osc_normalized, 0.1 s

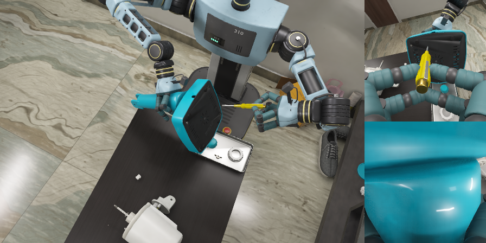R 519 -24 147, 61 55 -57, 79 -36 49, 19, tips 19 -20 108, 19 16 110, -19 14 128, -19 -10 108. L 487 200 323, 17 -87 -46, -96 -5 -27, 6, tips 19 10 107, 19 -12 107, -19 -5 108, -19 5 108. Camera 1023 210 1157, -44 -17 -88, -46 89 5

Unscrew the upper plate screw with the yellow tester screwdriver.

[-0.051, -0.080, 0.001, -0.006, 0.018, 0.086, 0.92, 0.000, 0.000, 0.000, 0.000, 0.000, 0.000, 0.000, 0.000, 0.000, 0.000, 0.000, 0.000, 0.007, -0.050, -0.030, 0.000, 0.000, 0.000, 1.00, 0.000, 0.000, 0.000, 0.000, 0.000, 0.000, 0.000, 0.000, 0.000, 0.000, 0.000, 0.000]
